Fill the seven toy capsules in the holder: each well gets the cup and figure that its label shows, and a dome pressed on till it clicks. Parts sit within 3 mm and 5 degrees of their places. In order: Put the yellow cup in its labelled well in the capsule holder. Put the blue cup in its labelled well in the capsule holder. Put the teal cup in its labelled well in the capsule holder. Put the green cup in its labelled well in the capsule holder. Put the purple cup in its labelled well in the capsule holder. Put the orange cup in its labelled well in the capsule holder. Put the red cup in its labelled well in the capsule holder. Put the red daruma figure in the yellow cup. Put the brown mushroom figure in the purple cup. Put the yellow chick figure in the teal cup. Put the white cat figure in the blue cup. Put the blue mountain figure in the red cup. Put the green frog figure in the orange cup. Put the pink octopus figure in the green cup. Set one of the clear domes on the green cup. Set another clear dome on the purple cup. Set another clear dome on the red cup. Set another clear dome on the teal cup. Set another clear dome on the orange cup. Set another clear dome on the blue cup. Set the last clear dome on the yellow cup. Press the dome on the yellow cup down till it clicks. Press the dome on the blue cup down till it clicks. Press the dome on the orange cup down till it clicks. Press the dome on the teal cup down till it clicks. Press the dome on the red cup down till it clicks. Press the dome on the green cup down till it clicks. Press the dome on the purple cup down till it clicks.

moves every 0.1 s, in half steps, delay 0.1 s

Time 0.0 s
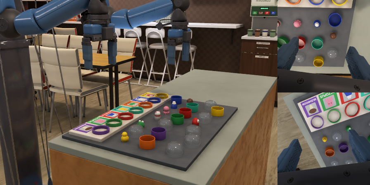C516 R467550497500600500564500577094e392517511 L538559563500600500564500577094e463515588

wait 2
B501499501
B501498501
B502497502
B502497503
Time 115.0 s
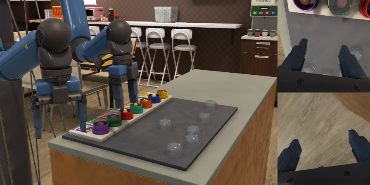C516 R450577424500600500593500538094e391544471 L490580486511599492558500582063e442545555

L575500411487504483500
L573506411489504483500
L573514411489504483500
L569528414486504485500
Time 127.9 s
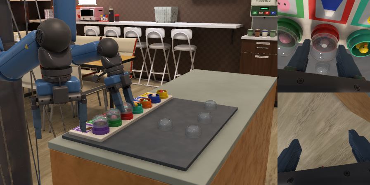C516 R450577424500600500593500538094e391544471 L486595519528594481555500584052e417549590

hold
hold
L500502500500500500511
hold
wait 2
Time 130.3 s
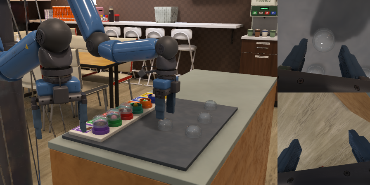C516 R450577424500600500593500538094e391544471 L520596503499600500555500583063e458539554

hold
hold
L498520499
L500538500
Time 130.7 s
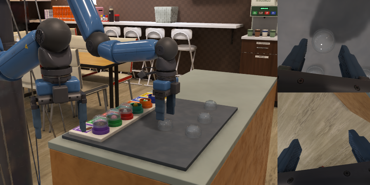C516 R450577424500600500593500538094e391544471 L520596503500600500555500583063e458539554

L500542500
L500536500500500500497
L500524500
hold
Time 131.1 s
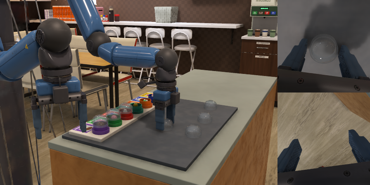C516 R450577424500600500593500538094e391544471 L520605503500600500555500583063e458539554

L500500500
hold
L500500500500500500497
hold
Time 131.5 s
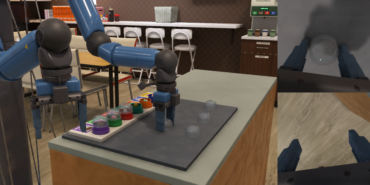C516 R450577424500600500593500538094e391544471 L520605503500600500555500583057e459539554

L500498500500500500497
hold
L498500499500500500497
hold
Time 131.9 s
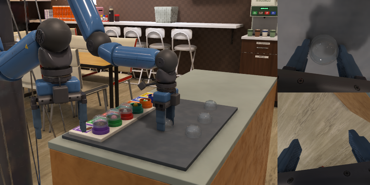C516 R450577424500600500593500538094e391544471 L520605503500600500555500583053e459539554

L499500502500500500497
L499496502
L496474505
L490448511
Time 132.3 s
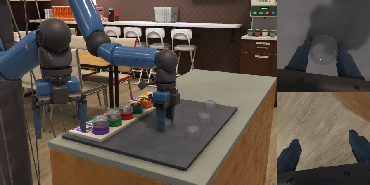C516 R450577424500600500593500538094e391544471 L520605503500600500555500583051e458539554

L473436535
L455440559
L443458576
L435480586
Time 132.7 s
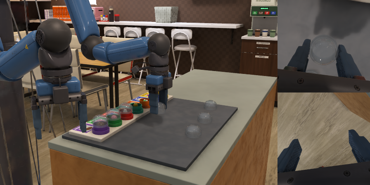C516 R450577424500600500593500538094e391544471 L513592512501600500555500583051e452543560

L432496589
L435502586499500502500
L443508576
L455514559
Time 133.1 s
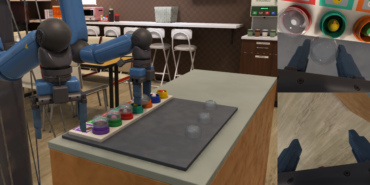C516 R450577424500600500593500538094e391544471 L499590531500600499555501583051e436549574

L475510531
L492504510
hold
hold
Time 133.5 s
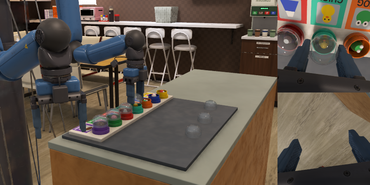C516 R450577424500600500593500538094e391544471 L494592537500600499555501583052e428550579

L500506500
L500512500
L500518500
L500520500
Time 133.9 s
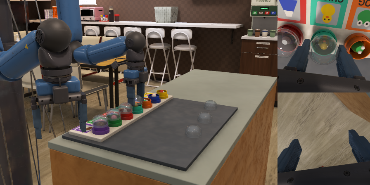C516 R450577424500600500593500538094e391544471 L494594537500600499555501583052e428550579

L500512500
hold
hold
L500502500500500500511
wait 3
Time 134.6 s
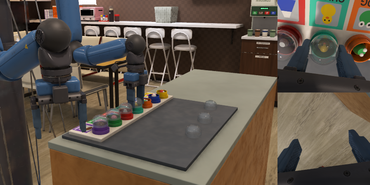C516 R450577424500600500593500538094e391544471 L494596537500600499555501583052e428550580

hold
hold
hold
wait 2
L500474500
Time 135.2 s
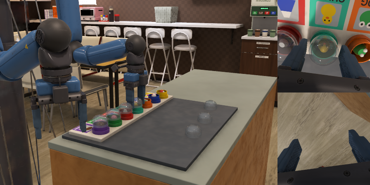C516 R450577424500600500593500538094e391544471 L494596537500600499555501583063e428550580

L503450497
L519444481499500497500
L536452462
L556472441499500497500
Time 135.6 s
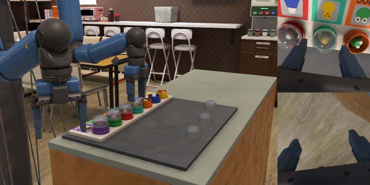C516 R450577424500600500593500538094e391544471 L496588535501600499555501583063e431550578

L569492428498500495500
L573500423496500494500
L573502423496500494500
L572504425496500494500
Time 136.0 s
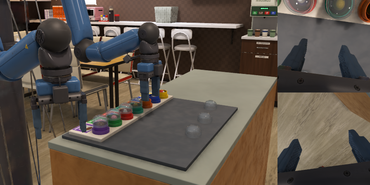C516 R450577424500600500593500538094e391544471 L510585520504600497555500583063e445547567

L572506425496500494500
L572510425496500494500
L572512425496500492500
L572518425496500492500
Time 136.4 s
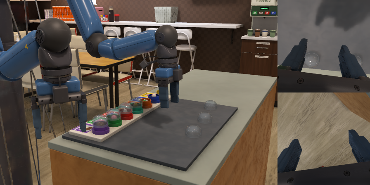C516 R450577424500600500593500538094e391544471 L526586504507600495555500583063e459539555

L568526430496500494500
L552534446
L536538464497500497500
L517526481
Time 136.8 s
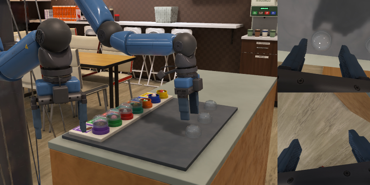C516 R450577424500600500593500538094e391544471 L540592489510599493555500583063e472527543

hold
hold
L499500502
L501504503
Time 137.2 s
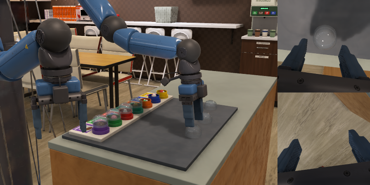C516 R450577424500600500593500538094e391544471 L542595486511599492555500583063e475524541

L501520503501500498500
L499534502
L500540500
L500538500500502500497
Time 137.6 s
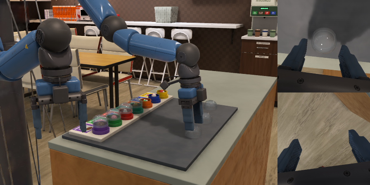C516 R450577424500600500593500538094e391544471 L542599487512599492555500583063e475524541

L500524500
L500508500
L500500500500500500497
hold
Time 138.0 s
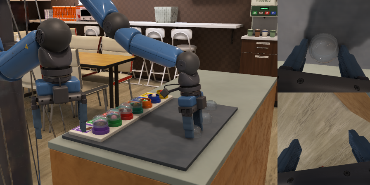C516 R450577424500600500593500538094e391544471 L543605486512599492556500583060e477521539

L499498502500500500497
hold
L498500499500498500497
hold
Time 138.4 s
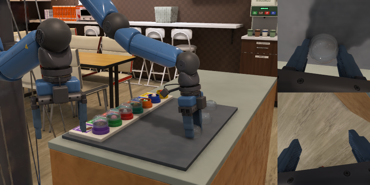C516 R450577424500600500593500538094e391544471 L542605487512599492556500583054e477521539

L500500500500500500497
hold
hold
L498474506
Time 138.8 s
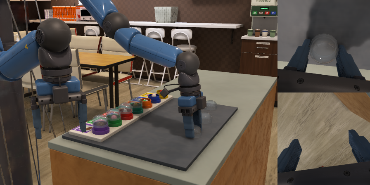C516 R450577424500600500593500538094e391544471 L542605487512599492555500583052e477521539

L494446513
L481436530
L471436549
L460446569
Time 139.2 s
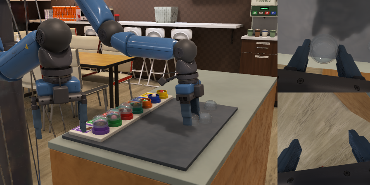C516 R450577424500600500593500538094e391544471 L540594491512599492555500583052e471528544

L452460585500500500500
L447476594
L444488595
L444496595
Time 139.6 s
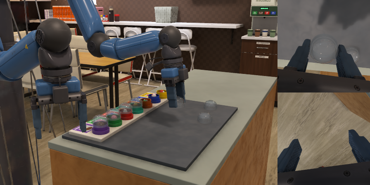C516 R450577424500600500593500538094e391544471 L529586510513599492555500583052e459540558

L444500597
L444502597
L444504595
L444506595
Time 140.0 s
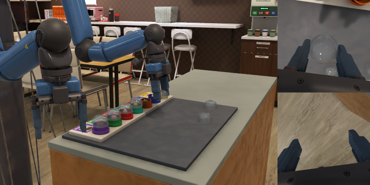C516 R450577424500600500593500538094e391544471 L517586531512599492555500583052e443548571

L446510596
L453520581
L464528564
L477524537
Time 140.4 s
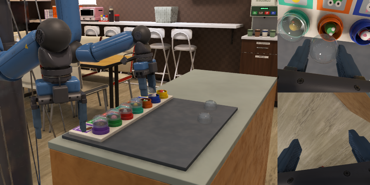C516 R450577424500600500593500538094e391544471 L506589550512599492555500583052e427550580

L491510514
hold
hold
L501506498
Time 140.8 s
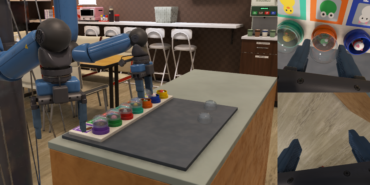C516 R450577424500600500593500538094e391544471 L504592553512599492555500583052e422550582

L501514498
L500520500
L500522500
L500514500
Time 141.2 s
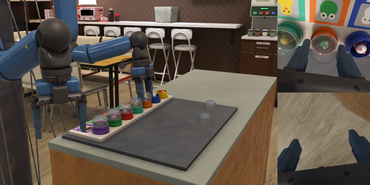C516 R450577424500600500593500538094e391544471 L504595553512599492555500583053e422550582

hold
hold
L500502500500500500510
hold
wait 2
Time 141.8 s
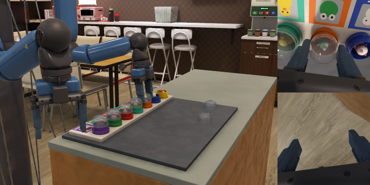C516 R450577424500600500593500538094e391544471 L504596553512599492555500583057e422550582

hold
hold
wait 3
L517494489499500502500
L537488477
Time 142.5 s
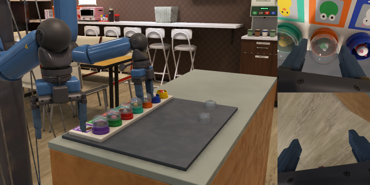C516 R450577424500600500593500538094e391544471 L504596552512599492555500583063e422550582

L557488464501500503500
L570492456
L578496451501500503500
L581498449501500503500
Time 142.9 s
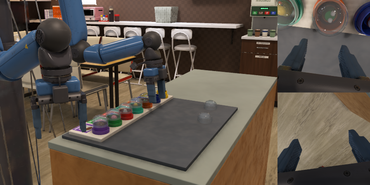C516 R450577424500600500593500538094e391544471 L518594544510599493555500583063e436549577

L581496449501500503500
L581496449501500503500
L579500449
L579500449502500501500
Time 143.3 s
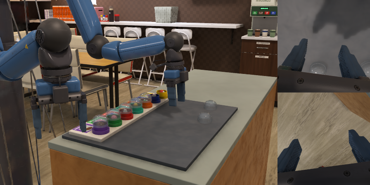C516 R450577424500600500593500538094e391544471 L536594533508600494555501583063e456544568

L578500451501500503500
L577502452501500503500
L564508461
L548510470500500500500
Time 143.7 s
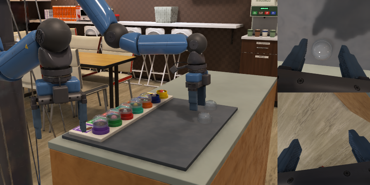C516 R450577424500600500593500538094e391544471 L553594522506600495555501583063e475531559

L527506484
hold
hold
hold
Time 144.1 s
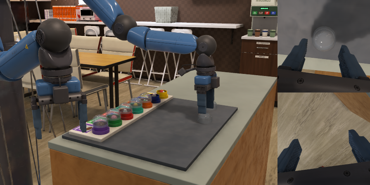C516 R450577424500600500593500538094e391544471 L558596519505600495555501583063e484523554

L498518499
L500536500503500499500
L500542500
L500538500500500500497
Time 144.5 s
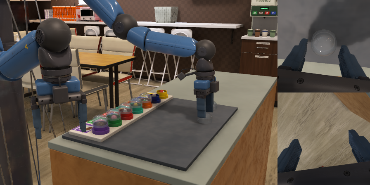C516 R450577424500600500593500538094e391544471 L558601519506600496555500583063e484522554

L500524500
L499508502
hold
hold
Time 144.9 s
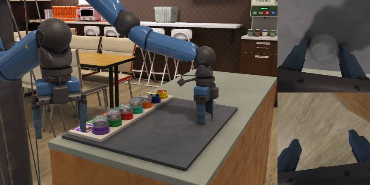C516 R450577424500600500593500538094e391544471 L558605519506600496555500583060e486520553

L498500499500500500497
hold
L500500500500500500497
hold
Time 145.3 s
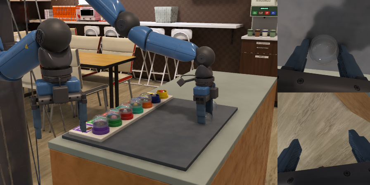C516 R450577424500600500593500538094e391544471 L558605519506600496555500583054e486520553

L500498500500500500497
hold
hold
L500498500500500500497
hold
hold
L500498500
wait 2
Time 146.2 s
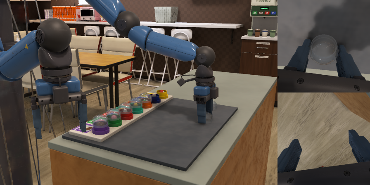C516 R450577424500600500593500538094e391544471 L558605519506600496555500583052e486520553

hold
L496474507
L486448516
L469444534
L453448552
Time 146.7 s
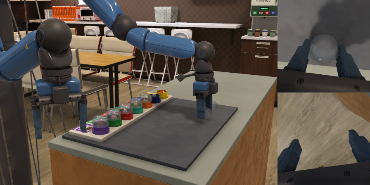C516 R450577424500600500593500538094e391544471 L557599520506600496555500583052e482525555

L440460566
L432474576500500500500
L428486581
L427494585
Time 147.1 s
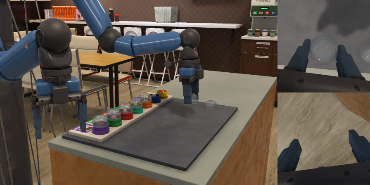C516 R450577424500600500593500538094e391544471 L545590533507600496555500583052e467538565

L427500585
L427502583
L425502582
L425504582
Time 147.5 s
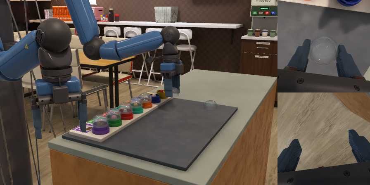C516 R450577424500600500593500538094e391544471 L529590552507600496555500583052e449546575

L434508575
L448512560
L466510537
L487504514
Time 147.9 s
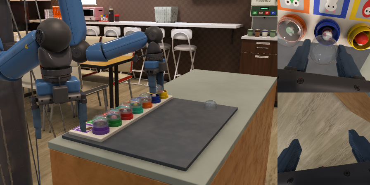C516 R450577424500600500593500538094e391544471 L515591568506600496555500583052e434550580

hold
hold
hold
hold
